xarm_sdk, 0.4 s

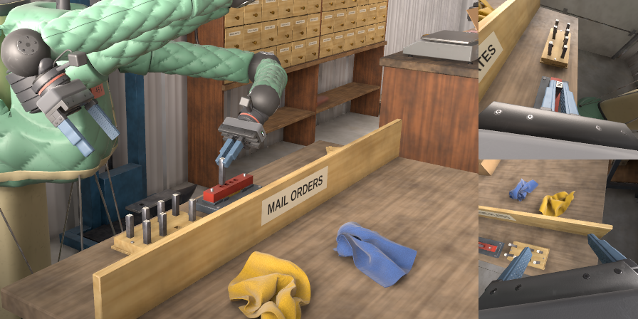R 343 -631 283, 66 -10 -74, -12 -99 3, 110. L 529 -228 115, -41 -70 -58, -87 50 0, 11. Base. Camera 709 -1786 653, -9 94 -32, 100 10 2
right.set_servo_cartesian([343.4, -630.6, 283.3, 177.5, -41.9, -5.0])
right.set_gripper_position(850)
left.set_servo_cartesian([529.0, -227.6, 115.4, 179.6, -54.6, -119.7])
left.set_gripper_position(85)
base.move(0.0, 0.0, 0.0)

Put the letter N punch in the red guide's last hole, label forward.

right.set_servo_cartesian([343.5, -630.9, 283.2, 177.5, -41.9, -5.0])
left.set_servo_cartesian([529.7, -228.5, 92.6, 179.6, -54.6, -119.7])
left.set_gripper_position(0)
